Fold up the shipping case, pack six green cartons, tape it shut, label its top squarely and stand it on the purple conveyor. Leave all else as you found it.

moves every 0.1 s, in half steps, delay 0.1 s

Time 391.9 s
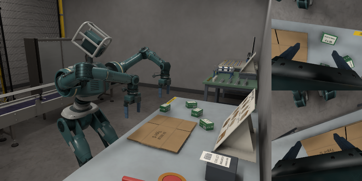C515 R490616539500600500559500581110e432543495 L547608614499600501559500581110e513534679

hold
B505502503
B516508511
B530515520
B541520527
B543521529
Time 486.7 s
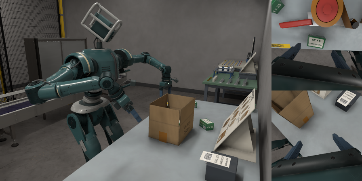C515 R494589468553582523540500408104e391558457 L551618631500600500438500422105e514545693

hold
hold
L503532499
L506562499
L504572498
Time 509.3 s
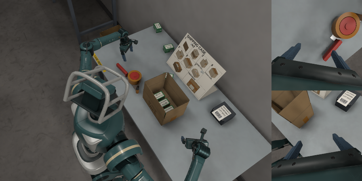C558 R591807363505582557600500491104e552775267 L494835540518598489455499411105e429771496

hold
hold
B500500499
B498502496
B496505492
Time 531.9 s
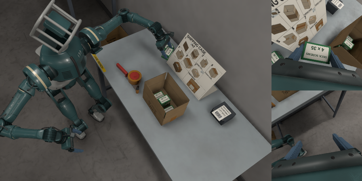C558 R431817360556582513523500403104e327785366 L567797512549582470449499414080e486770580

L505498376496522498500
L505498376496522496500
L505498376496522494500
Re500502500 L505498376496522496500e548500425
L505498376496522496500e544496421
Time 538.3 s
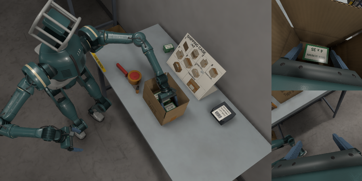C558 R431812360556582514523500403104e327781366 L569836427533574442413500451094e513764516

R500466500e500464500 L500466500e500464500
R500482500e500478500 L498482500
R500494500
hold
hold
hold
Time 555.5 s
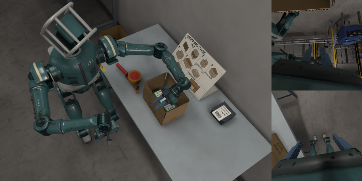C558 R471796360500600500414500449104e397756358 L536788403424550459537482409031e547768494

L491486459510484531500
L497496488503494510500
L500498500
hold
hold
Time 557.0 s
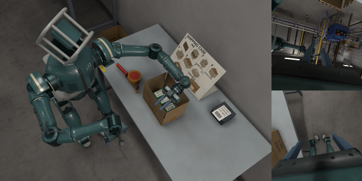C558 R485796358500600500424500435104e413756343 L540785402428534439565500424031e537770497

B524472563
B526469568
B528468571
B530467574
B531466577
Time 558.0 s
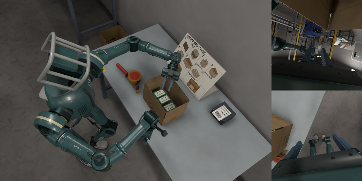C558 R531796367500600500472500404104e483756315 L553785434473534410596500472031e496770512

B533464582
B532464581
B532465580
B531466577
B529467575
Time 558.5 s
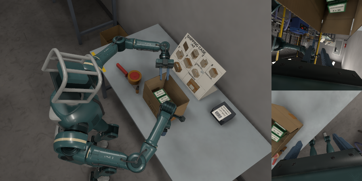C558 R550796380500600500500500400104e514756316 L552785451500534406600500500031e478770510

B528468572
B527470568
B525471563
B523473559
B521476554
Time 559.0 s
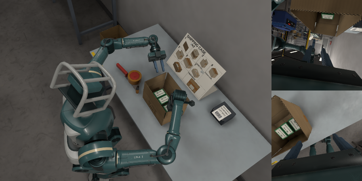C558 R564796397500600500526500403104e546756326 L547785467524534409597500526031e460770504

B518478549
B516481542
B514483536
B512486530
B509489524
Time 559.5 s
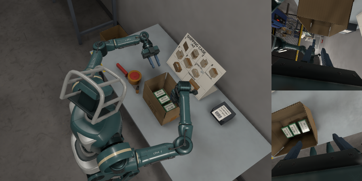C558 R570796410500600500543500410104e565756337 L542785476540534415590500543031e449770497

B506492517
B503495510
hold
hold
R498504506 L498508502
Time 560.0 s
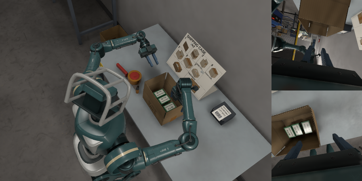C558 R572796415500600500548500412104e571756341 L540785478545534417588500548031e446770495

R492528529500498500500 L495544508
R484550549500494500500 L491584515500498500500
R487540539 L488604521
L488604521500496500500
L489602517
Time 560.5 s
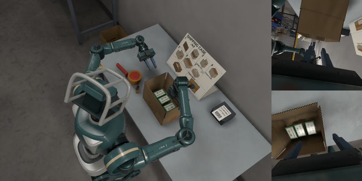C558 R569804422500600499550500413104e569759348 L538800481545534418588500548031e446775494

L489596517
L493560512
L498520504
R500500500
L500500500
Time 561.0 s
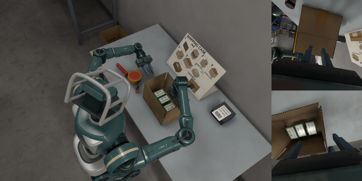C558 R569804422500600500550500413104e569759348 L536819485547534418587500550031e448782492

hold
hold
hold
L502500502
hold
hold
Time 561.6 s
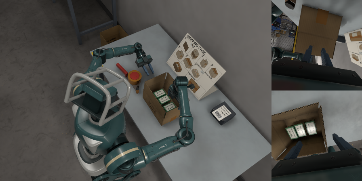C558 R569804422500600500550500413104e569759348 L536819485547534418587500550031e448782492

hold
R502528498 L511506483
R502554498500502500500 L523514466
R502566502 L527518458
R498558506 L527516458502500500500
R489534517 L527510458508500505500
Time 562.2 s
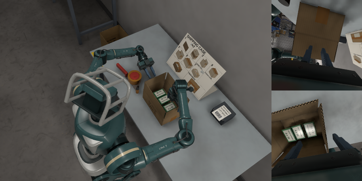C558 R570813422500600500549500413104e569764347 L540821479547534418587500550031e450784492

R484508529 L525500460514500507500
R482496531 L523490462515500509500
R484496527 L523486460517500511500
R484498529 L525496460523500514500
R480502533 L523508462529500516500
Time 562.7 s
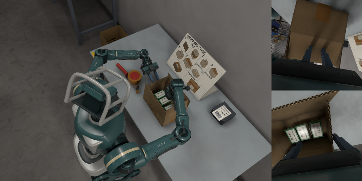C558 R566817428500600499549499413105e566766353 L546821469543547423587500549031e451781492

R477508534 L520524467531500518500
R477514534 L516532475533498518500
R480522533 L511536481531498516500
R482530533 L507534488523500514500
R484536531 L504524494513500509500
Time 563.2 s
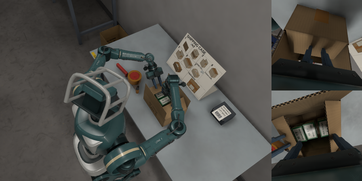C558 R561821437500600499549499413105e559767363 L550827461533575443587499550031e459774492

R484542529
R486548523 L502508500
R491550515 L502502502500498500470
R495532508502500500500 L499472518500496500500
R498514504 L499434534500492500500e489468507
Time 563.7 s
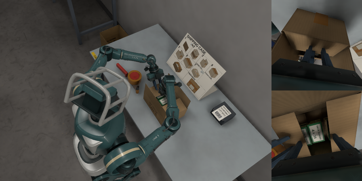C558 R558832443500600499549499413104e555772368 L550828461531578446587500550024e459773493

L515414535502486502500e498454506
L536414525504482504500e522458500
L553418520504478504500
L563428523504476502500
L576456530504476502500
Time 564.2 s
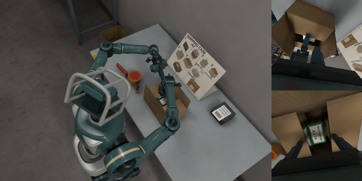C558 R558832443500600500549500413104e555772368 L559806469537580453577501563000e465762492

L586486532504478502500
L582518530502480502500
L566542525502484500500
L537556515502490500500
L514558507
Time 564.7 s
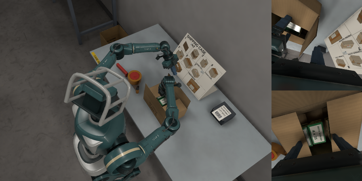C558 R558832443500600500549500413104e555772368 L578806475543582462566501575000e480762486

L500538504
L500514502
hold
L500502500
hold
hold
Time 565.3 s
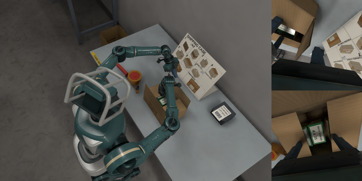C558 R558832443500600500549500413104e555772368 L579814476544582463564500576000e481766485

L500502500
L500504500
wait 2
L500500502
hold
L492498497
L479494488
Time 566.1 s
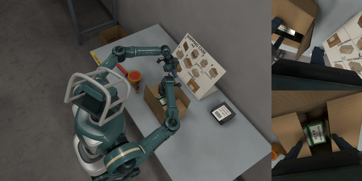C558 R558832443500600500549500413104e555772368 L579815476544582463564500576000e481766485

L467492482
L465496479
L465502479
L465508479
L465514479
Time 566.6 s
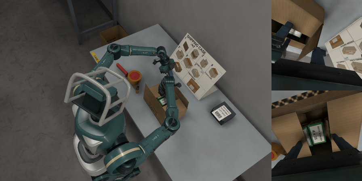C558 R558832443500600500549500413104e555772368 L571814472544582464564500577000e472765489

L465520479
L467528480
L469536482
L477534486
L490524493
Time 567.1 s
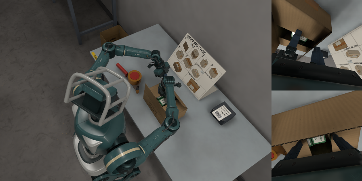C558 R558832443500600500549500413104e555772368 L563817467545582463564499577000e464766492

L498516498
hold
hold
R500462500
R500418500
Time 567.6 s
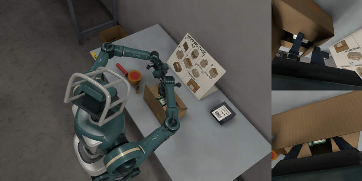C558 R558831443500600500549500413104e555771368 L562819466544582463564500577000e463767492

R500398500
R498402498
R483416489
R464434477
R440462466
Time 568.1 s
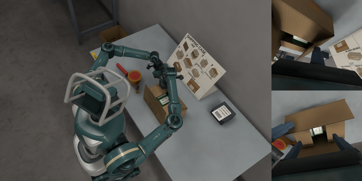C558 R556808442500600500549500413104e557760367 L562819466544582463564500577000e463767492

R421488456
R415504452
R421516454
R448550468e507540488
R479576486e502548494
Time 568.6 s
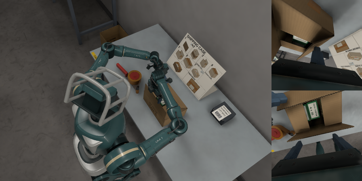C558 R536804431501600501549500413104e562760361 L562819466544582463564500577000e463767492

R510554507
R533514520
R542500525
R542504525
R542512525
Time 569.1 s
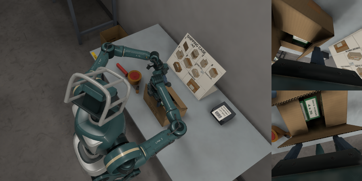C558 R539814432500600500549500413104e561766361 L562819466544582463564500577000e463767492

R544520523 L498512498
R545530521 L494522496
R539538521 L490534493
R533544518 L490540495
R527550514 L494542498
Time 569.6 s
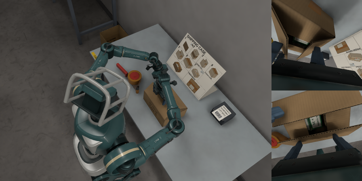C558 R549820438499600500550500413104e559768364 L560822465544582463564500576000e462768492

R519554509 L496544500
R512552505 L500540500e502508498
R506536500 L502528502e504502498
hold
R502508498
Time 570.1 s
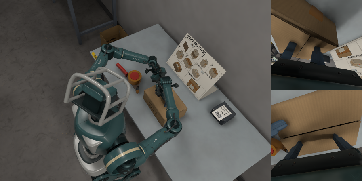C558 R552830440500600500549500413104e557772365 L559829465544582463565500576000e462770492

hold
hold
R491462491500500500506 L515458509
R475418484 L527406518
R460400477502498500500 L524384528500500498500
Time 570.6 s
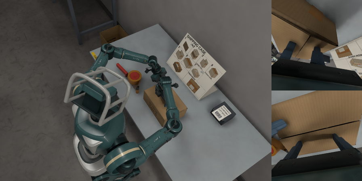C558 R552827440500600500549500413105e558770364 L560826465543582463565501576000e463769492

R454412473504492498500 L505398536
R460450473514476495500 L460440551498502498500
R470488476525460492500 L415480560496504498500
R476508478531452488500 L393498566496506496500
R477514480531452486500 L391500566496506496540
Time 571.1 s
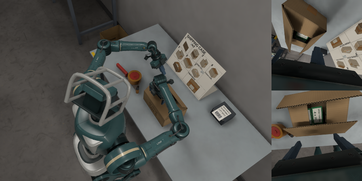C558 R542810433503599512564507423110e565763356 L554805477544581461566500575000e455762494

R479516480531452484500 L391502566496506498540
R479514480529452482500 L391502566496506498540
R479514480530454480500 L391502566496504498540
R477514480530456478500 L391506564496504498540
R477512480532456474500 L393520562496506498534
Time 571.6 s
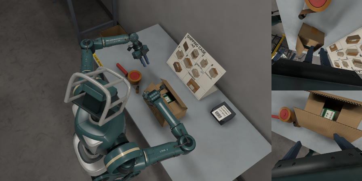C558 R535813427507589546594510467110e572770337 L522805497545578456569500572031e425763493

R479512480530460476500 L397538561496506496500
R487506487517476485500 L408562555494506496500
L418580550
L424590547496504498500
L427592545496506498500
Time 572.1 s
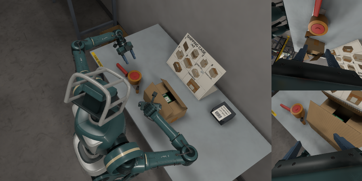C558 R532815424506579561600500490110e573773330 L497820513546574451572500569061e417764491

R500502500500500500500 L429594543498506496500
L431594541498504496500
L437582537498504498500
L450566530e542532507
R502500500 L473536516500502500500
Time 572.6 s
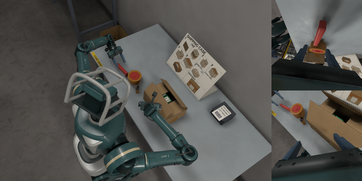C558 R531815424506579561600500490110e573773330 L480842523546571447575500566061e423771492

L492510505
hold
hold
R500500500
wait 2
L502498500
hold
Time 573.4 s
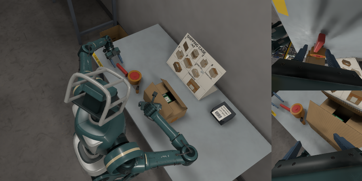C558 R532815424506579561600500490110e573773330 L476847525546571446576500565061e427774493

L500500500
hold
hold
L513510489
L526522478
L530528474500498500500
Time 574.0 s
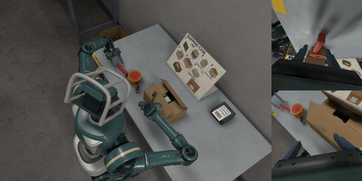C558 R532815424506579561600500490110e573773330 L478848524546571446576500565061e426774493

L528528476
L526526476
L524526476
L520524479
L515520485
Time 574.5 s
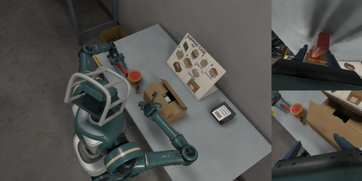C558 R532815424506579561600500490110e573773330 L486856517546571447575500566061e427776492

L507512492
hold
hold
L500500502500500498460
L500500502500500498460
